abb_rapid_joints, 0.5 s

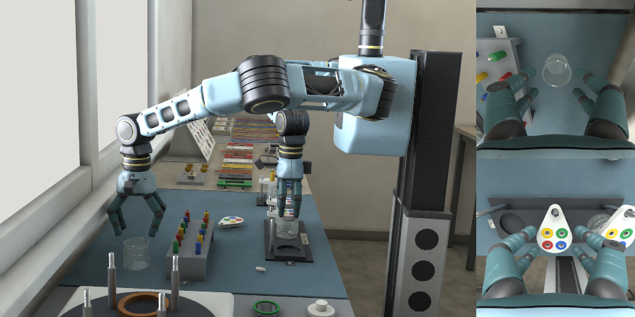R joints 93 -4 -108 113 -94 71 22, 237 82 889, -1 0 -100, 9 -100 0, 54, tips 19 -35 131, 19 35 131, -19 36 131, -19 -35 131. L joints 101 42 -125 71 -72 67 28, 563 317 894, 0 0 -100, 100 8 0, 57, tips 19 37 131, 19 -36 131, -19 -36 131, -19 37 131. Torso joints 713. Base. Camera 227 1422 1313, 10 -97 -22, -99 -11 3
T_ROB_R: MoveAbsJ [93.3,-4.2,-108.4,112.9,-94.3,71.3,21.9], vmax, fine, tool0;
T_ROB_R: g_MoveTo 54.1;
T_ROB_R: Set_thumb [19.1,-35.0,130.7];
T_ROB_R: Set_index [18.6,35.3,130.6];
T_ROB_R: Set_middle [-18.6,35.6,131.0];
T_ROB_R: Set_ring [-18.6,-35.2,130.9];
T_ROB_L: MoveAbsJ [100.9,41.8,-124.9,71.1,-72.4,67.2,27.8], vmax, fine, tool0;
T_ROB_L: g_MoveTo 56.7;
T_ROB_L: Set_thumb [18.6,36.5,131.2];
T_ROB_L: Set_index [18.6,-36.4,131.5];
T_ROB_L: Set_middle [-18.6,-36.4,131.5];
T_ROB_L: Set_ring [-18.6,36.6,131.3];
Set_torso [713.0];
Set_base [0.0,0.0,0.0];

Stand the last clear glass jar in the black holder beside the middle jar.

T_ROB_R: MoveAbsJ [101.5,26.0,-105.3,128.8,-88.1,75.5,5.8], vmax, fine, tool0;
T_ROB_R: g_MoveTo 54.8;
T_ROB_R: Set_thumb [19.1,-35.3,131.2];
T_ROB_R: Set_index [18.6,35.7,130.7];
T_ROB_R: Set_middle [-18.6,36.0,131.0];
T_ROB_R: Set_ring [-18.6,-35.6,130.9];
T_ROB_L: MoveAbsJ [100.8,41.8,-124.9,71.0,-72.4,67.2,27.8], vmax, fine, tool0;
T_ROB_L: g_MoveTo 57.4;
T_ROB_L: Set_thumb [18.6,37.1,131.4];
T_ROB_L: Set_index [18.6,-36.7,131.5];
T_ROB_L: Set_middle [-18.6,-36.7,131.5];
T_ROB_L: Set_ring [-18.6,36.5,131.4];
Set_base [-0.2,0.0,0.0];
